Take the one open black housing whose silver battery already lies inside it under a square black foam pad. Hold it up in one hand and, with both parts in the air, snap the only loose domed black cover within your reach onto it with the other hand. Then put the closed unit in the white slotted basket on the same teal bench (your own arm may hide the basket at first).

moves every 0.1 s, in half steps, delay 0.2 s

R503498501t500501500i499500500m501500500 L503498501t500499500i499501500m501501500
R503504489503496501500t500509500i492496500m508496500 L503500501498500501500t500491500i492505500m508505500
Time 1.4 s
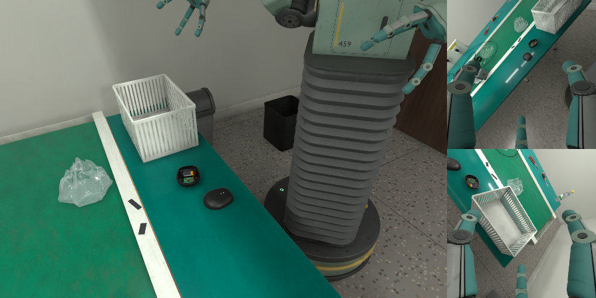C537 R463567515443562445421477556142t500418647i571541647m429541647e492496488 L584561407423563492493503600142t500582647i571459647m429459647e687560393

R506516471506488503500t500512500i490494500m510494500 L501502497498500504500t500488500i490506500m510506500
R508530447512476505500t500511500i491494500m509494500 L498504497497500506500t500489500i490506500m510506500
R509542425516468504500t500508499i497498499m503498499 L496506493496500509500t500492500i497502500m503502500
R508548412520462507500t500508502i486492502m514492502 L496506493495502512500i496502500m504502500
R509552404522458506500t500497500i498499500m502499500 L497510490494502513500t500500501i492504501m508504501
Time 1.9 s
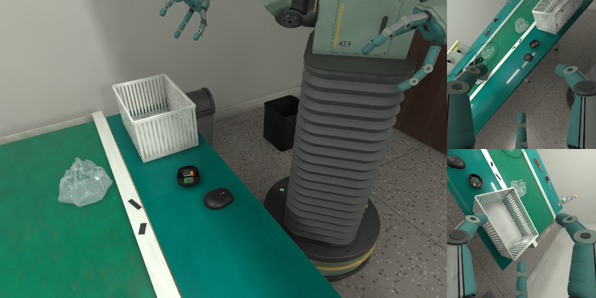C537 R463570510447563444417474549123t500430647i560535647m440535647e492497485 L584561406422561492493504600123t500570647i560465647m440465647e687561393

R510552403523456507500t500498500i499499500m501499500 L496510489493502516500t500485502i471516500m529516500
R510552406523456507500t500499499 L494512490493502516500t500499500i499500500m501500500
R510550411523456507500t500513501i484491500m516491500 L492514491491502517500t500484499i483510499m517510499
R509548413523456507500t500529499i462479495m538479495 L491514489491502517500t500507498i514492499m486492499
R509546416523454507500t500499499i502502499m498502499 L493516488491502519500
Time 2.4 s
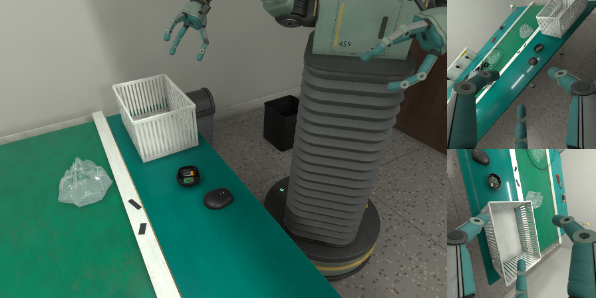C537 R465580493459569441409465522117t500432647i557532647m443532647e495505467 L582563404417554491493507600090t500559649i543475648m457475648e689567394

R507544417523454507500 L493516488491502519500i514492499m486492499
R506542420522454506500t500483499e550556419 L493518488491502519500
R508540423522456506500 L492516491491502519500
R507538426523456507500 L492516491492502518500
R507538429523456507500 L492518491492502518500
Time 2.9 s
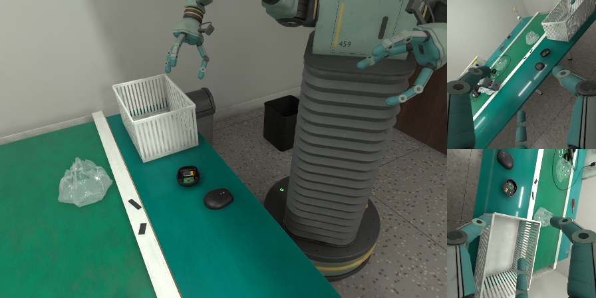C537 R466591474476578443410460484112t500435647i554532647m446532647e502517450 L580567401410542489494513599115t500566647i557467647m443467647e692577397

R506536431523456507500i501500500m499500500 L492518491491502517500
R505536434521456508500 L492518491490500518500
R505534437521456508500 L492518491491502519500
R504532440521456508500 L493518492491502519500
R503530442523456507500 L493518492492502518500
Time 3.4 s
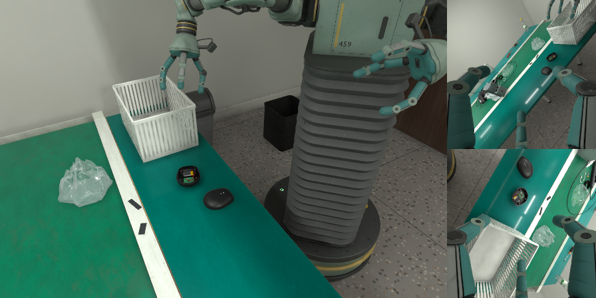C537 R468599459488586450422461451116t500434647i557533647m443533647e513528437 L578570398405530488493518598116t500566647i557467647m443467647e694587401

R504528444523456507500 L493518492491500517500
R504528447523456507500 L493518492491500517500
R505528449523456507500 L494518494491500517500
R503528450523456507500 L495516496493502516500
R503530450523456507500e543540479 L495514496494502513500
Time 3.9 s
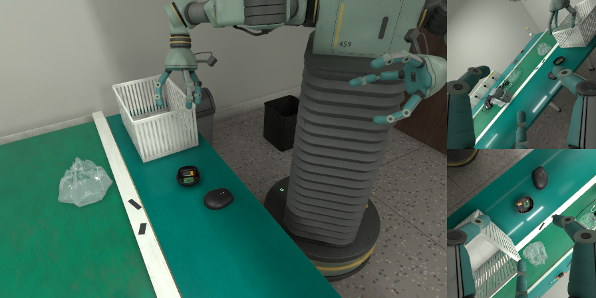C537 R468606448497593462443468424116t500434647i557533647m443533647e523538429 L576574396402517487491523597116t500566647i557467647m443467647e695597406

R503532450523456507500e538542482 L495514496494502513500
R503536450523456507500 L495512496494502513500
R504540451523456507500 L495512499494502513500
R504546451523456507500 L496510498495500512500
R506554450520456507500 L497512499496500509500
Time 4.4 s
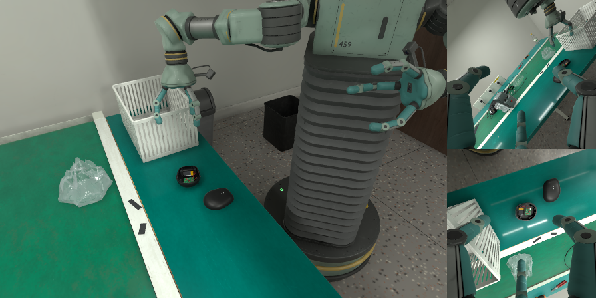C537 R469613438502598478471480407116t500434647i557533647m443533647e531546425 L575577395401507488490526596116t500566647i557467647m443467647e696604411

R504560451520458507500 L497510499496500509500
R504570456518460508500 L496508500495500508500
R503576461517466506500 L496506500495500508500
R503580470515472505500 L497506502497502506500
R503576477509480504500 L498506501497502506500
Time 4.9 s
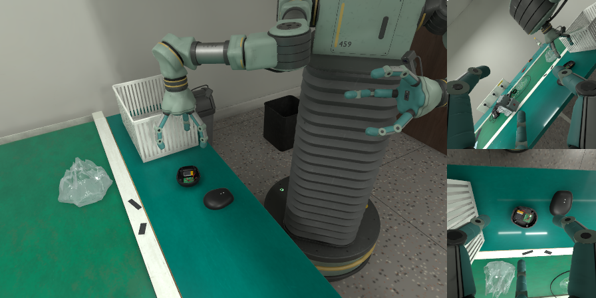C537 R469625428502600494500494400116t500434647i557533647m443533647e537558423 L575579394401500488489528595116t500566647i557467647m443467647e696608413

R502566487506488503500 L498504501
R501552495 L498502501498500504500
R500534500
R501518502500498500500 L499500503499500503500
hold
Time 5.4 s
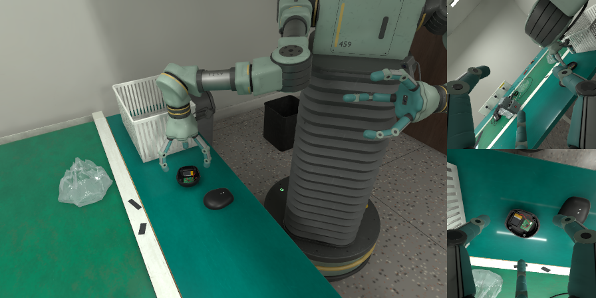C537 R470639425500600500512500401116t500434647i557533647m443533647e539571423 L574581394401496489488530595116t500566647i557467647m443467647e696609414

hold
hold
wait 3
R499494503 L500494507
hold
hold
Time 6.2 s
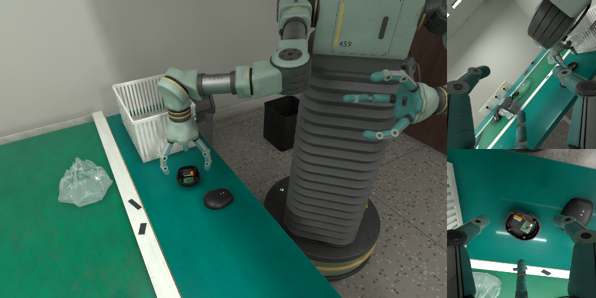C537 R470641425500600500513500401116t500434647i557533647m443533647e539573424 L574581394401495489488530595116t500566647i557467647m443467647e696609415

hold
hold
R501512502498498501500t500505500i496498500m504498500
R501526502t500506500
R501542502i496497500m504497500e497530506
R499546503i496497500m504497500
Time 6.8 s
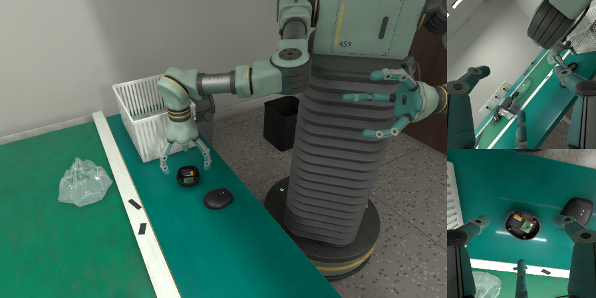C537 R470641425500600500513500401112t500436647i555532647m445532647e539573424 L574581394401495489488530595116t500566647i557467647m443467647e696609415

R499542503i496497500m504497500
R499536503500498500500t500501500i495498500m505498500
R501530502t500502500i495498500m505498500
R501522502t500503500i495498500m505498500
R501514502t500504500i496497500m504497500
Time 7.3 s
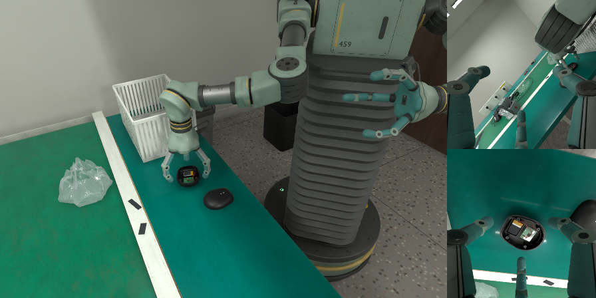C537 R470650425500600500514500401100t500440646i549528647m451528647e539579425 L574581394401495489488530595116t500566647i557467647m443467647e696609415

Rt500504500i496497500m504497500
Rt500504500i496497500m504497500
Rt500504500i496498500m504498500
Ri495498500m505498500
Rt500504500i496498500m504498500
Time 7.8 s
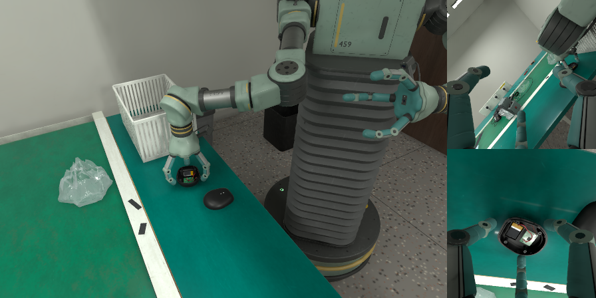C537 R470653425500600500514500401087t500446646i543525646m457525646e539581426 L574581394401495489488530595116t500566647i557467647m443467647e696609415

Rt500505500i496497500m504497500
Rt500505500i496497500m504497500
Rt500505500i499500500m501500500
Rt500505500i500501500m500501500
Rt500501500i499500500m501500500
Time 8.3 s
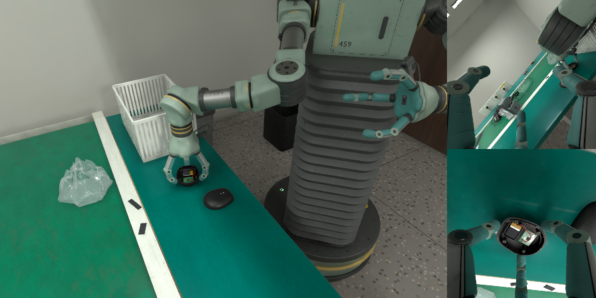C537 R470653425500600500514500401076t500452646i539522647m461522647e539581426 L574581394401495489488530595116t500566647i557467647m443467647e696609415

Rt500503500i493496499m507496499
Rt500504499i490494498m510494498
hold
R501486502t500505499m509496499 L495500503497500502500
R501468502i492497499 L487504505495500508500
R503440501499502498500 L475512508492502514500
R505412497500506496500 L460518512492502521500
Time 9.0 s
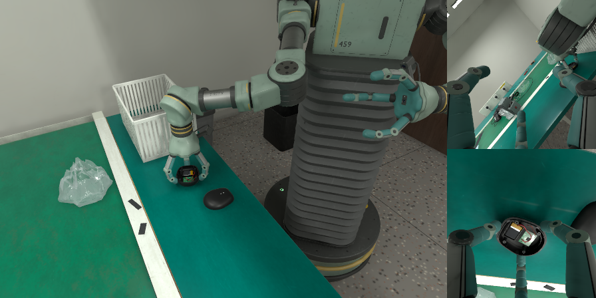C537 R470653425500600500514500401073t500454646i538521646m462521646e539581426 L574581394401495489488530595116t500566647i557467647m443467647e696609415

R510388494502512487500 L451522515487504526500
R514374489502516480500 L440524517486504531500
R520372486504522472500 L435526515483502533500
R526380480504526467500e460390503 L434530514484502535500
R535388477505528465500e463396508 L432530515482502536500
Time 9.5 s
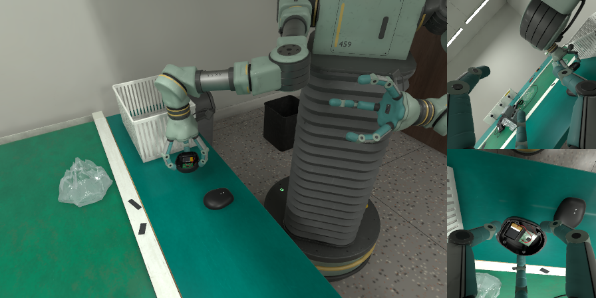C537 R471636423505600500510500400073t500454646i538521646m461521647e538569423 L566584396402480492486535593116t500566647i557467647m443467647e691612415

R546394475506530464500e469404511 L431526517482504536500
R560396476506530464500e484410512 L431524520480504537500
R574398475506530464500e495412512 L429522521482504536500
R585398475505530465500 L428522519482504536500
R592400476505528465500 L428518519482504536500
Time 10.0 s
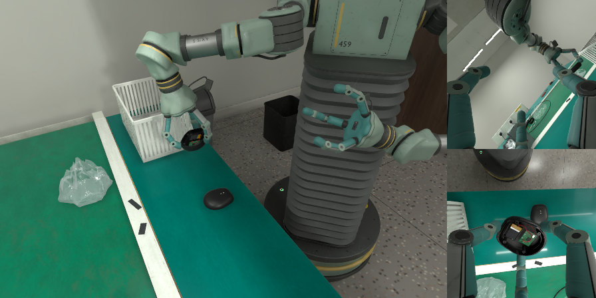C537 R479614419528596500491503400073t500454646i538521646m461521647e532548424 L553590398410456497478541589116t500566647i557467647m443467647e675611408

R593404477503528466500 L428516519483504533500
R593408477504526467500 L431512517483504531500
R588414480503524470500 L435506515486502527500
R582424482504520475500 L439502515487502526500
R574434487503518477500e521440520 L444494515490502522500
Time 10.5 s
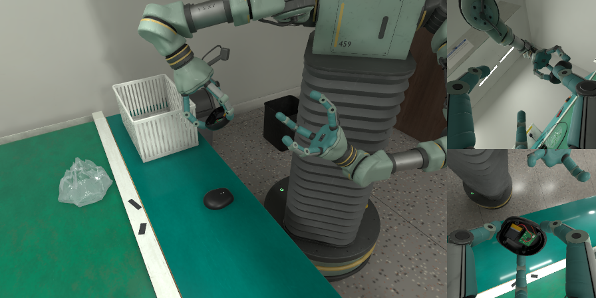C537 R497594413549587495472510404073t500454646i538521646m461521647e537530427 L538593402423436507470545584116t500566647i557467647m443467647e651616411

R563444488503514482500e517446520 L450488513491502517500
R553452492503512485500 L458484511494500510500
R543462493502510487500 L468480509497500506500
R532474495i491498499 L481482507
R520484498 L490488503499500503500
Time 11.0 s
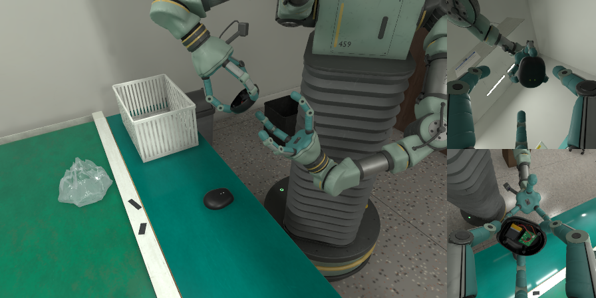C537 R511581410561579490463517409073t500454646i538521646m461521647e543517431 L527593405434426513465546581116t500566647i557467647m443467647e631616416

R509492499501500497500
L501496502
hold
hold
R504496502
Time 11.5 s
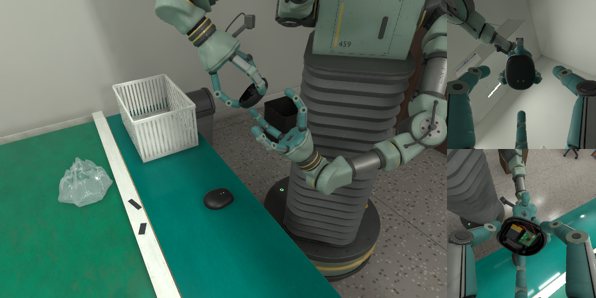C537 R515578409564576489461520410073t500455646i538522646m461522647e544515432 L524591405435425513464546581116t500566647i557467647m443467647e627615417

hold
L505496501
L507496500
Ri492496499m510497499
hold
hold
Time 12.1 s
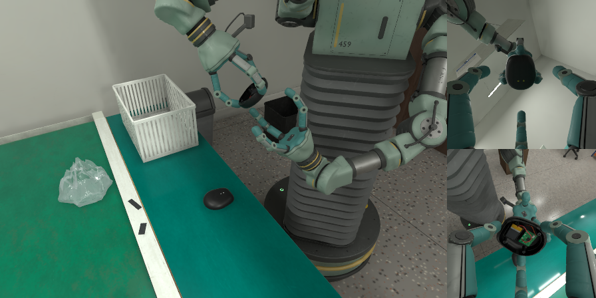C537 R515578409564576489461520410073t500455646i538522646m461522647e544515432 L524591405435425513464546581116t500566647i557467647m443467647e627615417

L492480507504500500500t500495500i498501500m502501500
L481466511506502499500t500493500i497502500m503502500
L470454513507502500500t500494500i497502500m503502500
L468452512t500498500i496502500m504502500
L471458510503500501500i496502500m504502500
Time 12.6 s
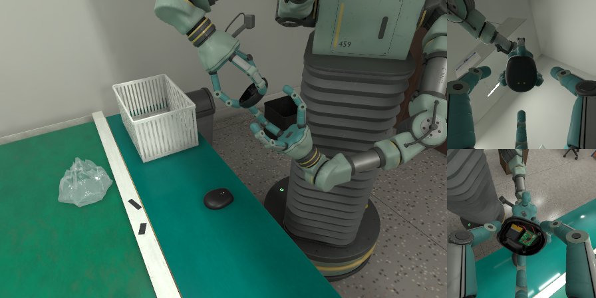C537 R515578409564576489461520410073t500455646i538522646m462522647e544515432 L523588406435425512464544582110t500561647i555468647m445468647e627615417

L479466508i496502500m504502500
L489478504502500499500t500499500i496502500m504502500
Lt500497500i496502500m504502500
Li496503500m504502500
Lt500497500i496503500m504503500
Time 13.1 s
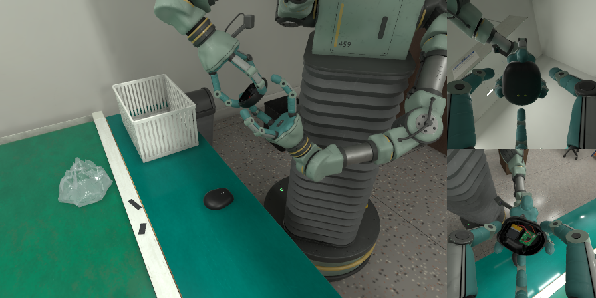C537 R515578409564576489461520410073t500455646i538522646m462522647e544515432 L517582407435425511465543583101t500560647i550471647m450471647e623612417

Lt500497500i496503500m504503500
Lt500497500i496502500m504503500
Rt500504500i491498499 Lt500497500i496502500m504502500
Lt500497500i496502500m504502500
Lt500497500i496502500m504502500
Lt500496500i496503500m504503500
Lt500495500i496503500m504503500
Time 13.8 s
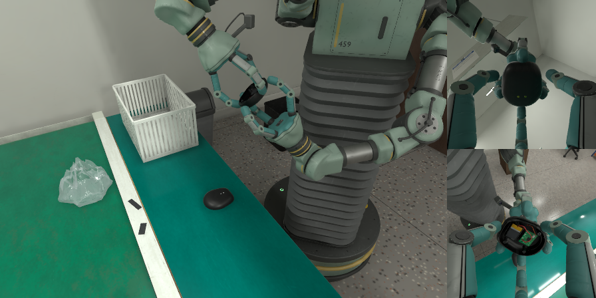C537 R515578409564576489461520410073t500455646i538522646m462522647e544515432 L517581407435425511465543583087t500554647i544475647m456475647e623612417

Lt500495500i496503500m504503500
Lt500495500i495502500m505502500
Lt500495500i495502500m505502500
Lt500495500i500500499m505502500
Lt500495500i501500500m500500499
